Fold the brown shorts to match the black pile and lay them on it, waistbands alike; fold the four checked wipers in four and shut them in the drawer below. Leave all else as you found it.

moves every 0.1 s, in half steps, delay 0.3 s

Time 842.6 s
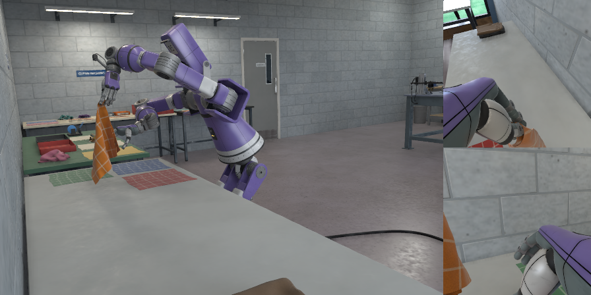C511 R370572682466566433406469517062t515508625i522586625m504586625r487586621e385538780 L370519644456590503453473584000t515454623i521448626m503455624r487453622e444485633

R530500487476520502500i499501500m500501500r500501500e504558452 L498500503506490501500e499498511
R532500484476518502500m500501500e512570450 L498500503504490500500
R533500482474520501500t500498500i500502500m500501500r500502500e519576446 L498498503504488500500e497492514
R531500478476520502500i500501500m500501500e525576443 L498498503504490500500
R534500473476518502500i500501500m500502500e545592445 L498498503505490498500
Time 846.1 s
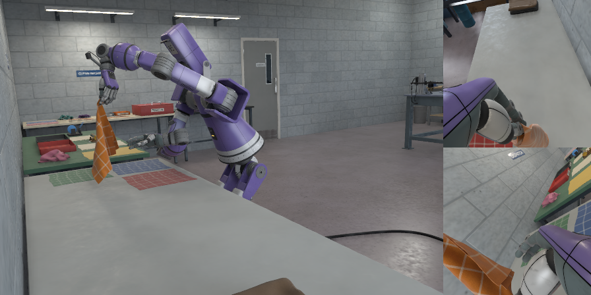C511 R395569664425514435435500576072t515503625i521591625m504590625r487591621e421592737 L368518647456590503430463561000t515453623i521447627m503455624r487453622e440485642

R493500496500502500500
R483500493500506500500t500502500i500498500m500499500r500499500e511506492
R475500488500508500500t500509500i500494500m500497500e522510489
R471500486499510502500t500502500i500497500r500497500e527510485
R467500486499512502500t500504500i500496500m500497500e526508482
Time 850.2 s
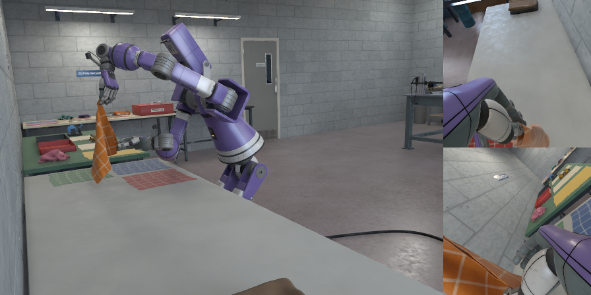C511 R378569658410509457457500590039t515522624i521574625m504577625r487573621e427592724 L368518647456590503430463562000t515453623i521447627m503455624r487453622e440485642

Rt500501500i500497500m500497500r500498500
Rt500501500i500499500m500499500r500497500
Rt500507498i500496499m500497499r500497500
Rt500498500i500501500m500499500r500499500
Rt500504500i500497500m500498500r500498500
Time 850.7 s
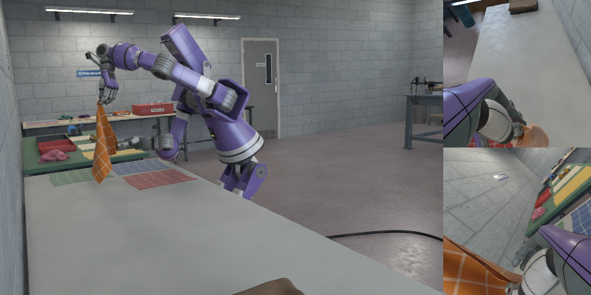C511 R378569658410509457457500590027t516528624i521568625m504571625r487569621e427592724 L368518647456590503430463562000t515453623i521447627m503455624r487453622e440485642

Rt499496502i500501501r500499500
R498500499t500497501
Rt501510498i500494499m500496500r500497500
Rt500500501i500498500m500499500r500500501
Rt500503500i500498500r500498500
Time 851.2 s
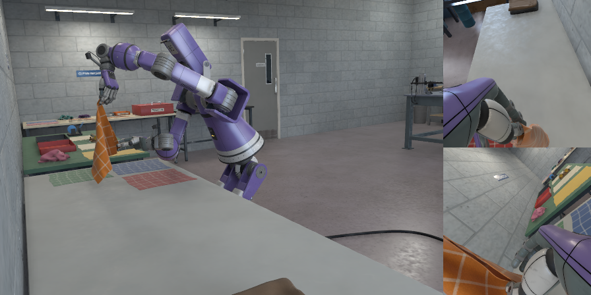C511 R378569658410509457457499590025t515529624i521567625m504569625r487566621e427592724 L368518647456590503430463562000t515453623i521447627m503455624r487453622e440485642

Rt499495501i500502501m500499501r500502500
hold
Ri500501500m500498500
hold
Rt500499500
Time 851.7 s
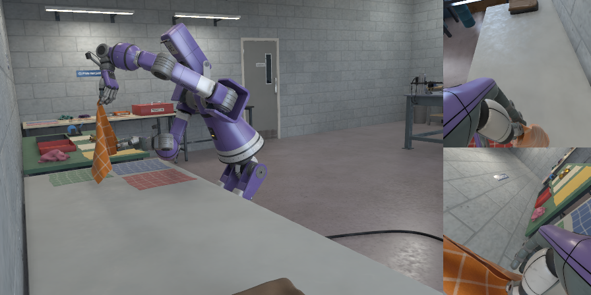C511 R378569658410509457457500590022t515529624i521565626m504567626r487566622e427592724 L368518647456590503430463562000t515453623i521447627m503455624r487453622e440485642

hold
hold
R501500503
R502500505499502502500
R501500510
R499500511
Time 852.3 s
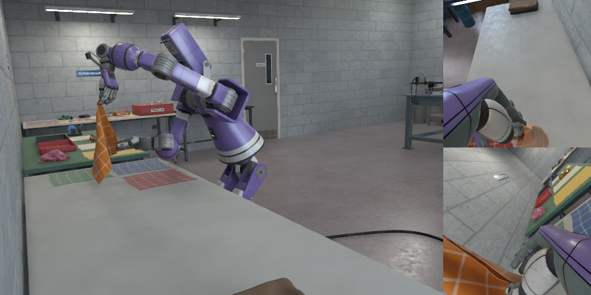C511 R378569658410509457456500590023t515528625i521566625m504566625r487567622e427592724 L368518647456590503430463562000t515453623i521447627m503455624r487453622e440485642

R496498511e510508510
R493500512e516510509
R492500509e514508508
R489500508t500501500i500499500m500499500r500499500e510506506
R489500503e506504501
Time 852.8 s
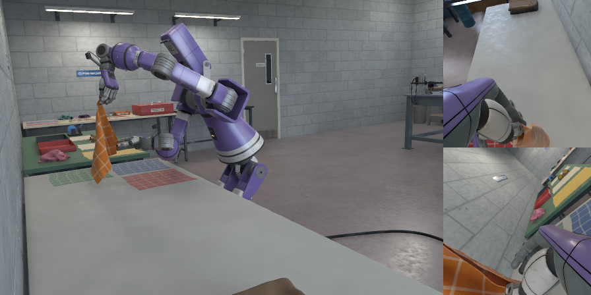C511 R378569661410509457457500590023t515528625i521566625m504566625r487567622e429593726 L368518647456590503430463561000t515453623i521447627m503455624r487453622e440485642

R488500500t500502500r500498500
R488500498t500503499i500499500r500494500
R489500496t500501500r500497500
R492500498t500503500i500499500m500499500r500497500
Rt501508498i500496499m500498499r500498500
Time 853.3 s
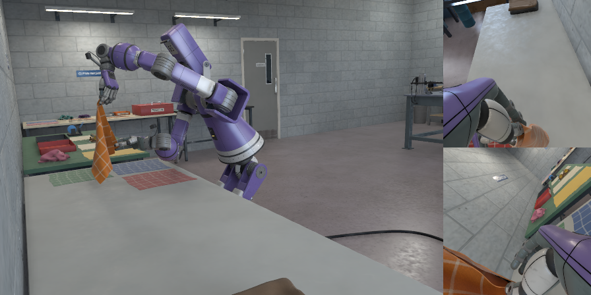C511 R375569662410509457457500590020t515530624i521565625m504565625r487564622e430594727 L368518647456590503430463562000t515453623i521447627m503455624r487453622e440485642

Rt500499500i500499500m500499500r500499500
Rr500503500
Rt499496501
hold
hold
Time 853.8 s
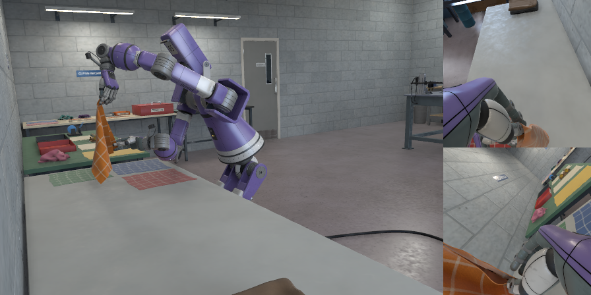C511 R373569661410509457457500590016t515532624i521562625m504563625r487561622e430594726 L368518647456590503430463562000t515453623i521447627m503455624r487453622e440485642

hold
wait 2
R501500498498498499500t500501500i500499500m500499500r500496500
R502500497t501507498i500497499r500494500
R502500497t500502500i500498500m500498500r500498500
R502500497t500503500i500496500m500495500r500495500
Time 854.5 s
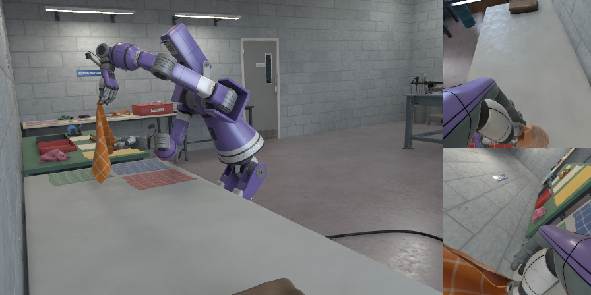C511 R374569661410509457457500590017t515531624i521563625m504563625r487563622e430594726 L368518647456590503430463562000t515453623i521447627m503455624r487453622e440485642

R502500497t500501501r500494500
Rt500503500i500496500m500495500
R501500498t500503500i500496500m500495500r500494499
Rt500504500i500496500m500495500r500494500
Ri500495500m500495500r500495500
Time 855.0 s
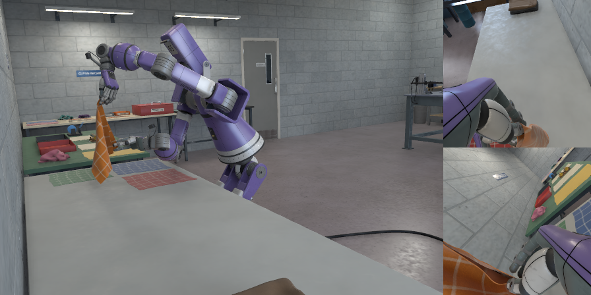C511 R374569660410509457457500590007t515536624i521557625m504558625r487554622e430594726 L368518647456590503430463561000t515453623i521447627m503455624r487453622e440485642

Rt500504500i500495500m500495500r500496500
Rt500505500i500495500m500494500
Rt500506500i500494499
Rt501511497i499493498m500496498
Rt502526490i498484494m501491495
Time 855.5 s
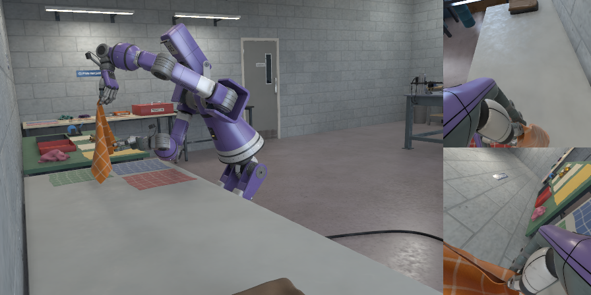C511 R374569660410509457457500590000t515537625i521553626m504551626r487547622e430594726 L368518647456590503430463562000t515453623i521447627m503455624r487453622e440485642

Rt504538481i497478490m501487493
Rt504539479i497476488m501488493
Rt504538480i497477489
hold
hold
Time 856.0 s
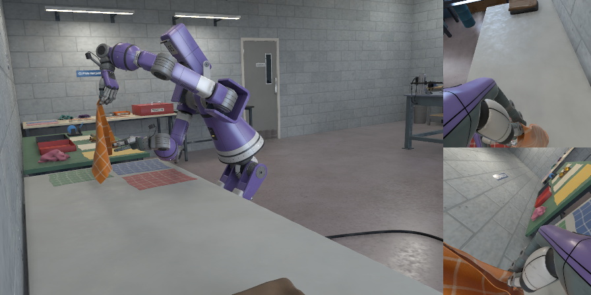C511 R374569660410509457456500590000t516541625i522551626m506549626r487547622e430594726 L368518647456590503430463561000t515453623i521447627m503455624r487453622e440485642

hold
hold
hold
hold
hold
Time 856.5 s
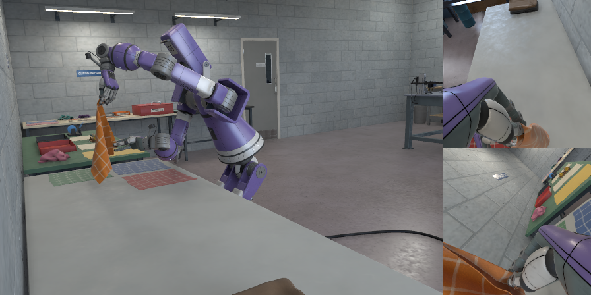C511 R374569660410509457457500590000t515541625i522551626m506549626r487547622e430594726 L368518647456590503430463562000t515453623i521447627m503455624r487453622e440485642

hold
hold
hold
hold
hold
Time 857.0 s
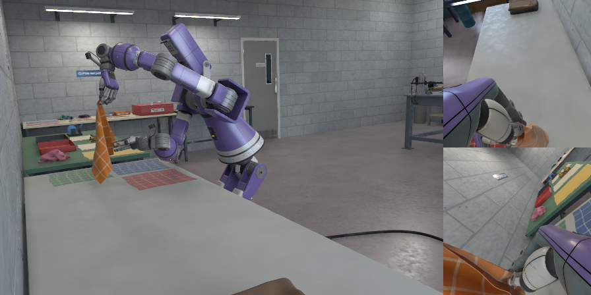C511 R374569660410509457457500590000t515541625i522551626m506549626r487547622e430594726 L368518647456590503430463562000t515453623i521447627m503455624r487453622e440485642

R498498503504496500500 L504500497500504500500
R496496507507492499500 L506500494497510501500
R495494509510490499500 L507500492495516502500
R493492512514488499500 L508500491494520503500
R490490513517484498500 L509502489494522503500
R490490513519482499500 L511502485492524502500
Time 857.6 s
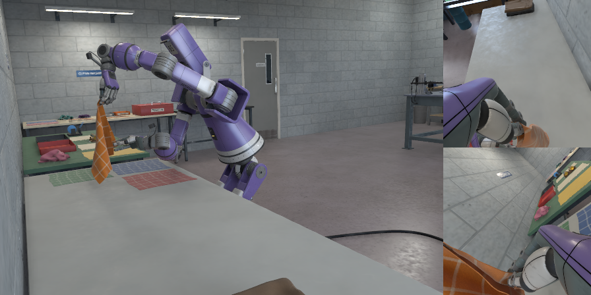C511 R373568661413511453452496588000t515541625i522551626m506549626r487547622e429594729 L369518646455589504435464567000t515453623i521447626m503455624r487453622e442484639

R490490513519484499500 L510502487492526502500
R490488513517484498500 L510502487492526502500
R491488511517482498500e473492535 L512502486492524502500
R490488513519482499500 L512502486491524504500
R491486511519482499500 L510504487492526502500
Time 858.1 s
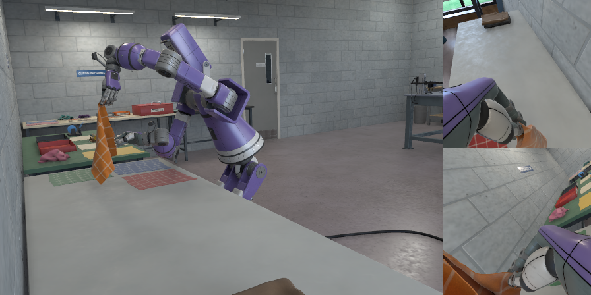C511 R371566664421521443439483578000t515541625i522551626m506550626r487547622e424594738 L371519643454589508453468583000t515453623i521447626m503455624r487453622e447483630

R491486511520484497500 L510504487492526502500e527494472
R491486511518484496500 L511504488492526502500
R492486509517482498500 L511504488492526502500
R492486509519482499500 L510506487492526502500
R493486508519484499500 L510504487492524502500
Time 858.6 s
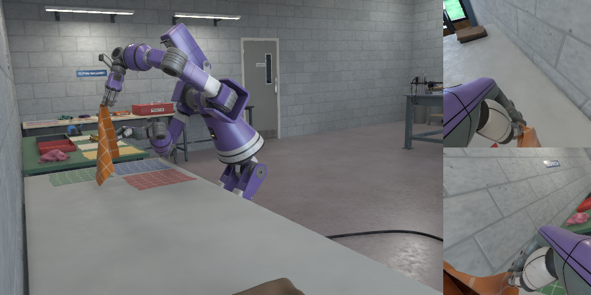C511 R369563667431534435427472563000t515542625i522551626m506549626r487547622e417592747 L374520639454588512475474593000t514453622i521447626m503455624r487453622e455481622

R494486506517482498500 L511504488491524504500
R494486506518482496500e468478523 L511506488491526504500
R494486506520484497500e466476520 L511506488494526503500
R494484503519484499500t505535481 L511506488492526502500
R495484504517482498500 L511506488492526502500
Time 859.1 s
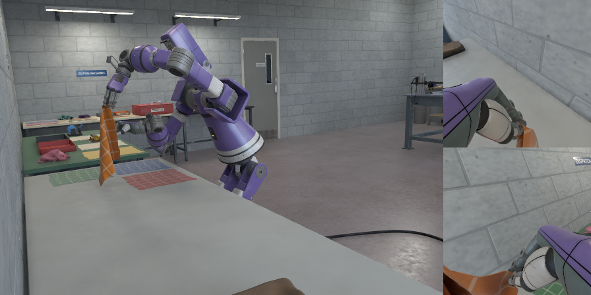C511 R368560669444546432418464544000t515542625i522551626m506549626r487547622e410587754 L377521636455588515499482598000t514453622i521447626m503455624r487453622e462483614

R496484503517482498500 L510506490492526502500
R497484501519482499500 L510506490492524502500e531506478
R497484501520482497500 L511506488491524504500
R497484501518484496500 L511506488491526504500
R497484501517484498500 L511508488494526503500
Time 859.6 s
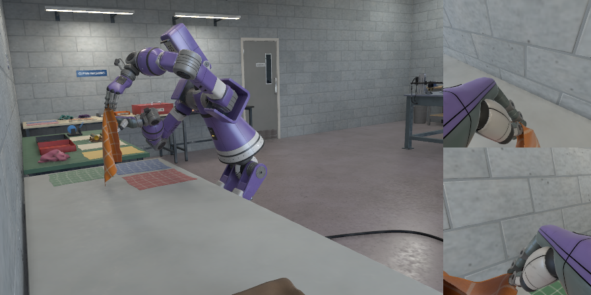C511 R367556670455559433412459523000t515543624i522551626m506550626r487547622e402581758 L380523633457588519523490597000t514452622i521447626m503455624r487453622e469486607

R497484501519482499500 L510510487494526503500
R497482501519482499500 L511510488492526502500
R497482501518482496500e474464506 L510510490492524502500
R498484499518482496500e474462506 L510510490491524504500
R497482501519484499500m499487493 L510512490491526504500
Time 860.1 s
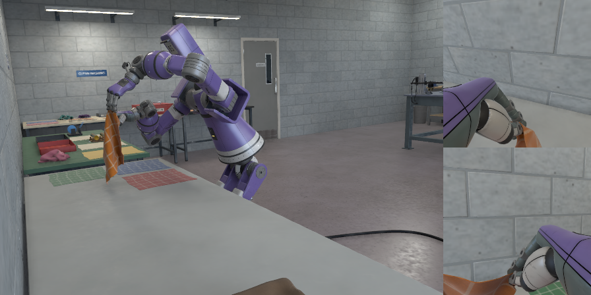C511 R367552670467571438409459501000t515543624i522551626m506550626r487547622e396573760 L383525630459589523546499589000t514452622i521447626m503455624r487453622e478491600

R498482499519484499500 L513514489492526502500
R498480499518482496500 L511514488492526502500
R497480498518482496500t505533482 L511514488492526502500e533514486
R497482498517482498500 L512514491494524503500e532514488
R498480499519482499500 L512514491493526505500
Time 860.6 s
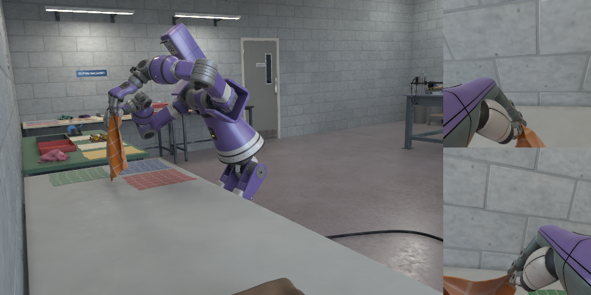C511 R367547670478582447410463479000t514544624i522551626m503549626r487547622e389564760 L386529627463589524566507575000t514452622i522447626m503455624r487453622e486496595

R498480499519484499500 L510518490492526502500
R499480497517484498500 L510516490492526502500
R499480497518482496500 L512516491492526502500
R498480499518482496500 L512516491491524504500
R498480499517484498500 L512516491493524505500
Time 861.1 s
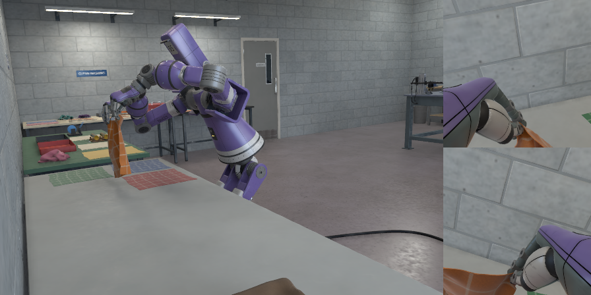C511 R367543670487590459414469459000t514545624i522551626m503549626r487547622e384555758 L390533624466590526581514556000t514452622i522447627m503455624r487453622e494501592

R499482497516486500500 L511516492494522503500
R499486497513488501500 L508512493495518502500
R498490499510492499500 L505508496496512500500
L502506497497506501500
R500498500500498500500
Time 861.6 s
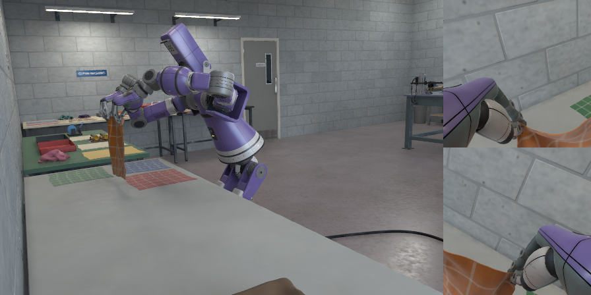C511 R367538670493596472421478443000t514545623i522551626m503549626r487547622e381547754 L393537622469591526591520537000t514452622i522447627m503455624r487453622e500506590

hold
hold
hold
hold
hold
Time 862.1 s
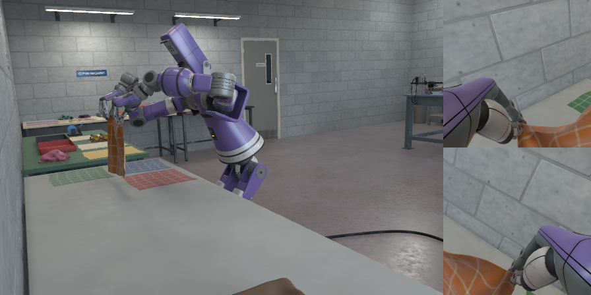C511 R367537670495596473422479441000t514545623i522551626m503549626r487547622e381546754 L393538622469591526591521535000t514452622i522447627m503455624r487453622e500507590

hold
R499502502
hold
R500500500
hold
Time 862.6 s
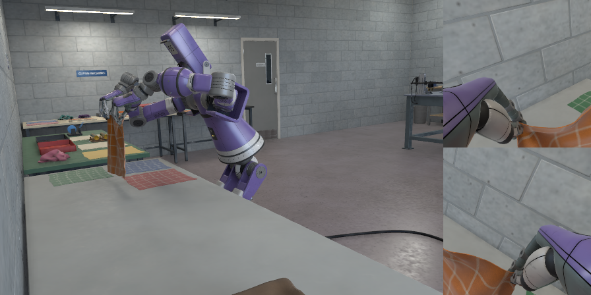C511 R367538670495596473422479441000t514545623i522551626m503549626r487547622e381546754 L393538622469591526591521535000t514452622i522447627m503455624r487453622e500507590

hold
hold
hold
hold
hold
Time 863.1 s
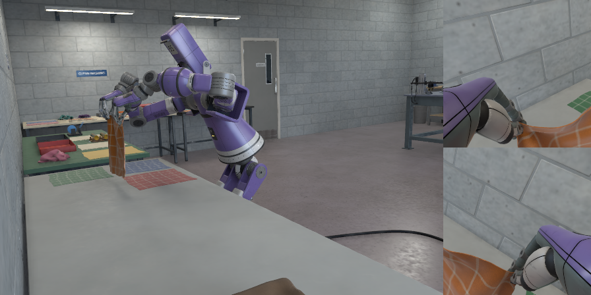C511 R367538670495596473422479441000t514545623i522551626m503549626r487547622e381546754 L393538622469592526591521535000t514452622i522447627m503455624r487453622e500507590

hold
hold
hold
R499502502504500497500 L501500498502502497500
R495502504505500496500 L503502495503502495500
R495502504503500495500 L503502495503500495500
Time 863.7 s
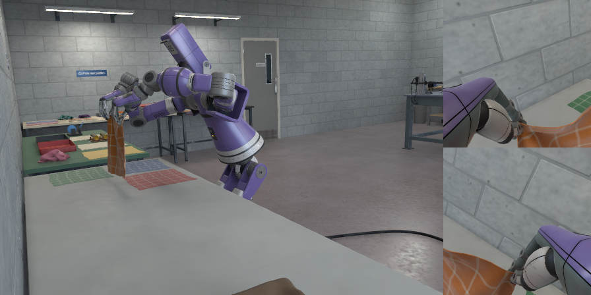C511 R367538670495596473422479441000t514545623i522551626m503549626r487547622e381546754 L393538622469592526591521535000t514452622i522447627m503455624r487453622e500507590

R495502504503500495500 L503504495501500494500
R497504505503500495500 L503502495501502494500
R497502505503500495500 L501502494503502495500
R498502503 L500502496502500497500
L501502498
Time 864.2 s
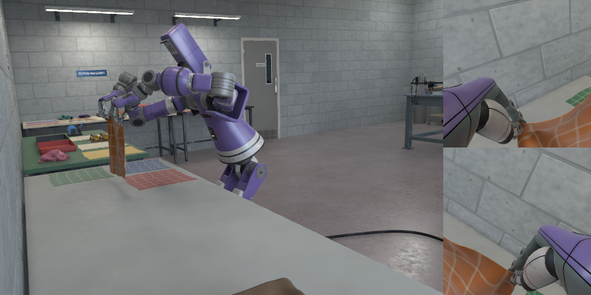C511 R366538671499597476421484441000t514545623i522551626m503549626r487547622e381546754 L394538621474592528593516534000t514452622i522447627m503455624r487453622e500507590

hold
hold
hold
hold
B498502500
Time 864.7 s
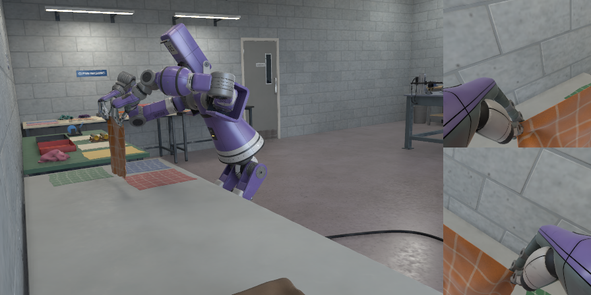C511 R366539672500597477421486441000t514545623i522551626m503549626r487547622e381546754 L394539620476593529593514534000t514452622i522447627m503455624r487453622e500507590

B495505500
B491510500
R503498499 B487514500
B483517500
B479521499
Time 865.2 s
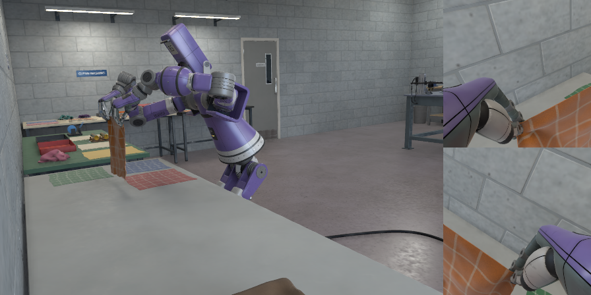C511 R367539671501597477421486441000t514545623i522551626m503549626r487547622e384546753 L396539620476593529593513534000t514452622i522447627m503455624r487453622e503507589

B477524499
B474528500
B471530500
B469532499
B467535499
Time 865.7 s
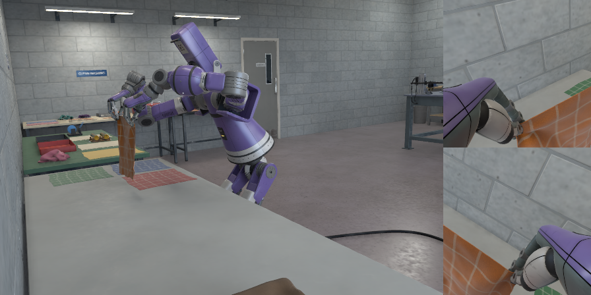C511 R382539667500597477421486441000t514545623i522551626m503549626r487547622e400546748 L410539615476593529593514534000t514452622i522447627m503455624r487453622e518507584

B465537500
B463537500
B463538499
B464538499
B464537499
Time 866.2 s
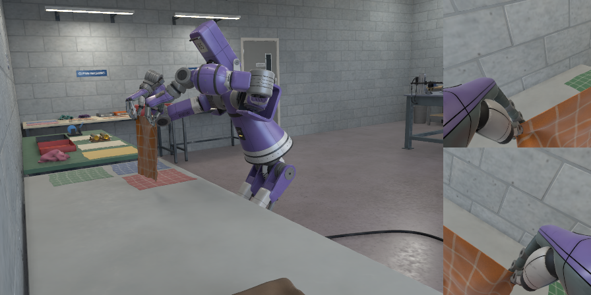C511 R407539660500597477420486441000t514545623i522551626m503549626r487547622e425546741 L435539608476593529593513534000t514452622i522447627m503455624r487453622e544507576

B464537500
B465537500
B467535500
B468533499
B471530499
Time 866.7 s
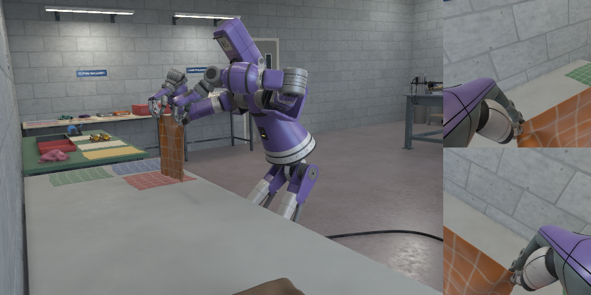C511 R434539652500597477420486441000t514545623i522551626m503549626r487547622e452546733 L462539600476593529593514534000t514452622i522447627m503455624r487453622e570507568

B474527499
B477524500
B479521500
B483517500
B487514500
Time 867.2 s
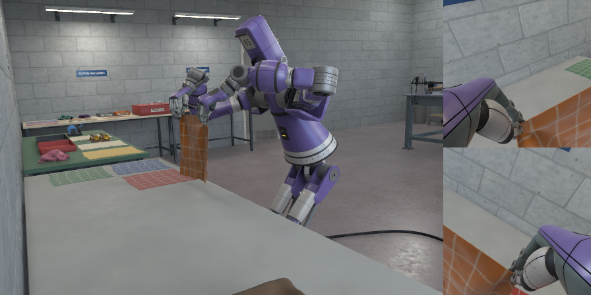C511 R457538645500597477420486441000t514545623i522551626m503549626r487547622e474546726 L485539593476593529593514534000t514452622i522447627m503455624r487453622e591507562

B490510500
B494506500
hold
hold
hold
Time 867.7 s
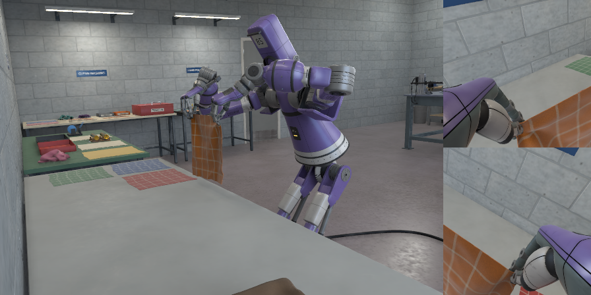C511 R467538642500597477420486441000t514545623i522551626m503549626r487547622e483545724 L495539590476593529593514534000t514452622i522447627m503455624r487453622e601507559

hold
hold
hold
hold
E500511
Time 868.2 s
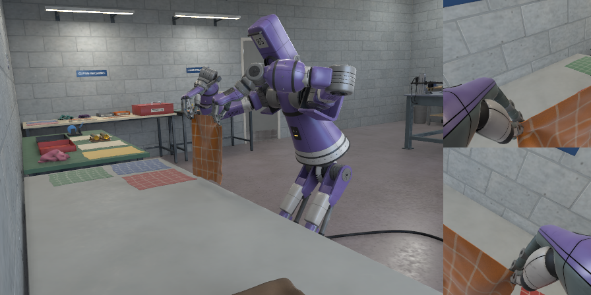C511 R467539642500597477420486441000t514545623i522551626m503549626r487547622e483545724 L495539590476593529593514534000t514452622i522447627m503455624r487453622e601507559

E500529
E500542
E500538
hold
hold
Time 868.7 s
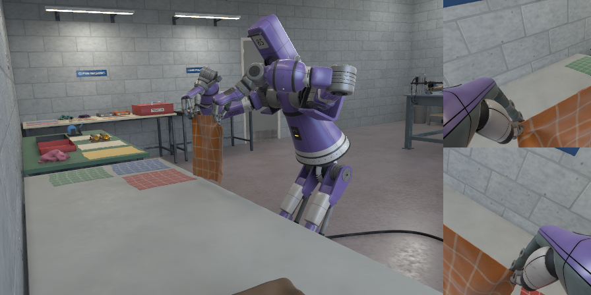C511 R467539642500597477420486441000t514545623i522551626m503549626r487547622e483545724 L495539590476593529593514534000t514452622i522447627m503455624r487453622e601507559

hold
hold
hold
hold
hold
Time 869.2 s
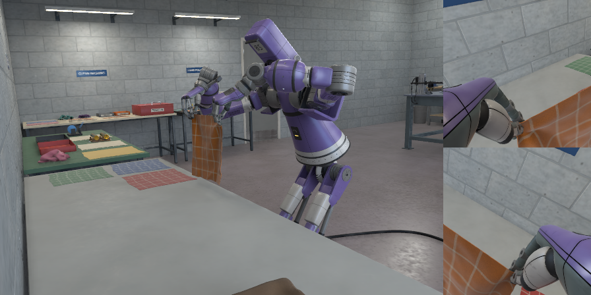C511 R467539642500597477420486441000t514545623i522551626m503549626r487547622e483545724 L495539590476593529593514534000t514452622i522447627m503455624r487453622e601507559

hold
hold
hold
R509504505 L509504505
R517508510 L518508512
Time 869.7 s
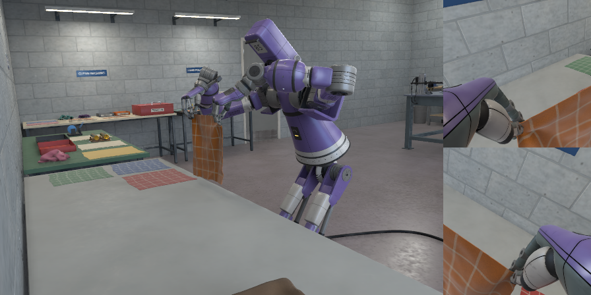C511 R467539642500597477420486441000t514545623i522551626m503549626r487547622e483545724 L495539590476593529593514534000t514452622i522447627m503455624r487453622e601507559

R524512515 L524512515
R527516517 L527516517
R524520515 L525520516500498500500
R519522511 L519522511
R510524506500498500500 L510524506
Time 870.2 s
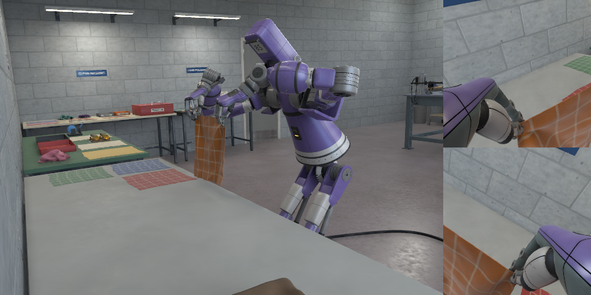C511 R472541645500597477420486441000t514545623i522551626m503549626r487547622e484548727 L500541593476593529593514534000t514452622i522447627m503455624r487453622e604509558

R502524501 L503524504
R490524494 L491524495
R481524489 L481524489
R474524485 L474526485
R472526484 L472524484
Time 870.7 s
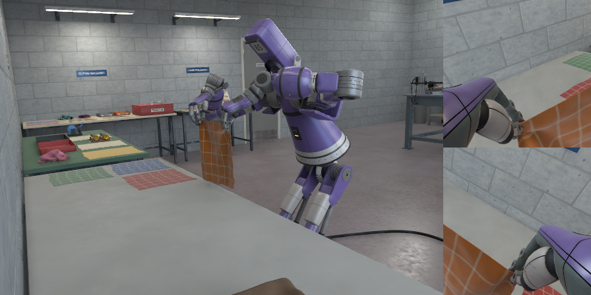C511 R474547646500597477421486441000t514545623i522551626m503549626r487547622e486552730 L502547594475593529593514535000t514452622i522447627m503455624r487453622e606511558

R474524485 L472524484e479502500
R476522486 L474522485e481496501
R476522486 L476522486e478500502
R475524488 L476522486
R476522486 L476522486
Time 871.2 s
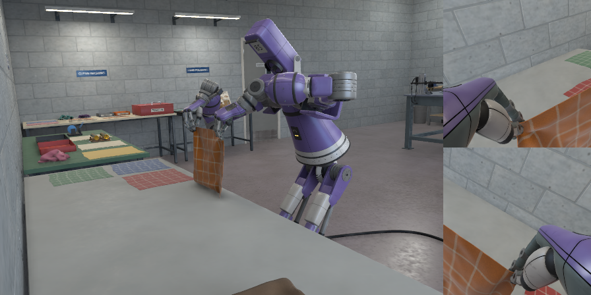C511 R467554642500597477421486441000t514545623i522551626m503549626r487547622e487555729 L495554590476593529593514534000t514452622i522447627m503455624r487453622e600512558

R474520485 L476520486
R476520486500500500500 L476520486
R476522486 L474522485
R476522486 L476522486
R476522486 L476522486
